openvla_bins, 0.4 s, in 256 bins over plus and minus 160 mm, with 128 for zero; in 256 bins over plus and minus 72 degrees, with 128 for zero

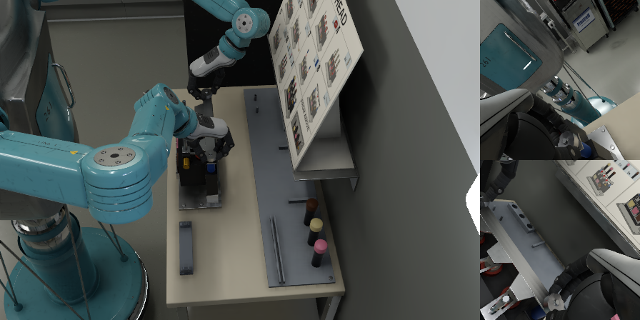R -66 -14 1179, -2 64 77, 94 -25 23, 17, tips 10 30 124, 23 62 125, 6 63 125. L -82 -168 1307, -1 65 76, 96 -20 18, 16, tips 20 -30 124, 22 -64 125, 5 -59 124. Base. Camera 1075, 2 -64 -77

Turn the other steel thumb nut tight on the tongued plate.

128 128 128 127 152 156 5 128 128 128 128 128 128 128 128 128 128 128 128 128 151 157 3 126 128 128 128 128 128 129 126 129 128 128 128
